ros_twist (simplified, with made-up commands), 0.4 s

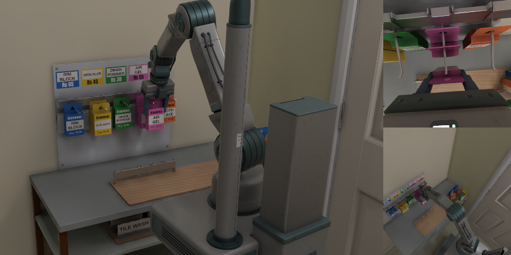R 621 -65 240, 25 -3 -97, -9 -100 0, 63. Base. Camera -882 835 818, 76 -54 -34, -57 -82 3

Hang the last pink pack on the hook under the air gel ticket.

twist: {linear: {x: 0.057, y: -0.006, z: -0.025}, angular: {x: 0.00, y: 0.00, z: 0.00}}
gripper: {position: 0.060}
cmd_vel: {linear: {x: 0.000, y: 0.000}, angular: {z: 0.000}}
